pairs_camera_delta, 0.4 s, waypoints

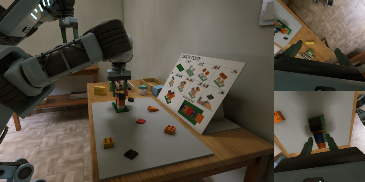R -87 13 843, -1 96 29, -95 9 -31, 45. L -368 -276 928, 0 95 30, -77 -19 61, 110. Base. Camera 347, 0 -95 -30

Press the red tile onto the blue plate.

R: position x=+3 y=-24 z=-13 rotation rx=+0.2 ry=+0.7 rz=+0.1 | base forward=+0 left=+0 turn_left=+0.0
